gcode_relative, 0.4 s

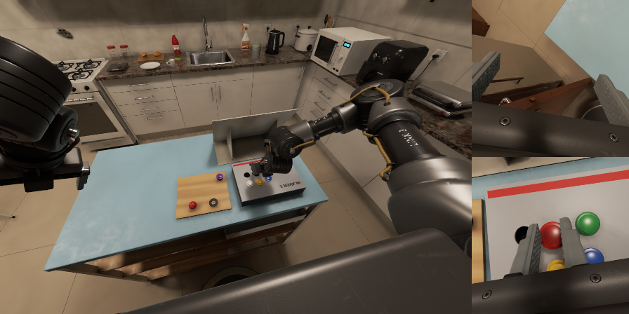R 535 -208 108, 57 6 -82, 11 -99 0, 23. L 382 354 381, 5 62 -78, 41 -73 -55, 110. Base. Camera 126 -17 680, 64 -14 -75, -22 -98 0

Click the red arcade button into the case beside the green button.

T1 G91 G1 X-0.1 Y-0.7 Z-13.1 A0.0 B0.0 C0.0 S0.3
